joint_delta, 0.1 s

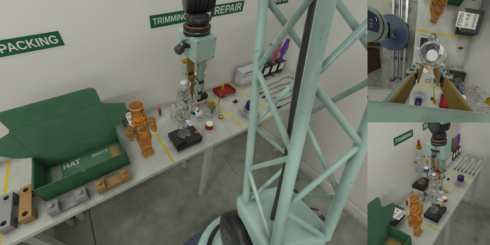R joints 19 16 123 0 41 -109, 565 -187 1028, 0 0 -100, 100 -1 0, 36. Torso joints 55. Camera 50 169 1486, 60 -36 -72, -51 -86 0

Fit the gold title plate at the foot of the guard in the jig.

R502487483500530498500
